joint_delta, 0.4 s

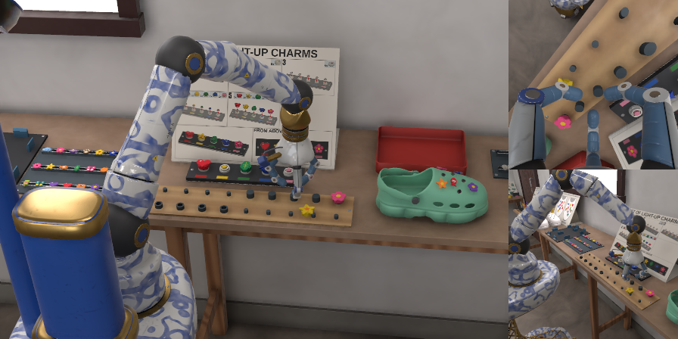R joints 20 37 -22 96 19 52 -66, 459 -281 43, 1 4 -100, 96 26 2, 35, tips 0 -26 133, 22 12 133, -22 13 132. Torso joints 451. Base. Camera -1129 -495 1236, 80 15 -58, 16 -99 -4

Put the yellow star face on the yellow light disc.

R532499479511504490482499t500500500i500500500m500500500
